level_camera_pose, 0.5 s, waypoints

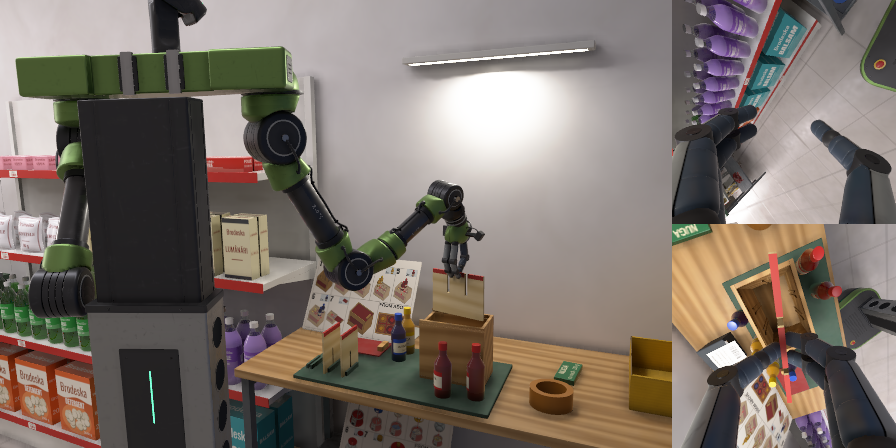R 333 405 1534, -4 100 -6, -69 -7 -72, 1, tips 0 -10 144, 12 8 146, -12 8 146. L -592 519 1498, -3 84 54, 5 55 -84, 59, tips 0 39 145, 12 -38 146, -12 -38 146. Base. Camera 1487, 0 16 99, 100 3 0
R583601634496600494431493428001t500500500i500500500m500500500 L352630624497584554505555416059t500500500i500500500m500500500 B500500500

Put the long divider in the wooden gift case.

R583608634497600493441493419000t500513494i500488494m500490495 L352630624497584554505555416060
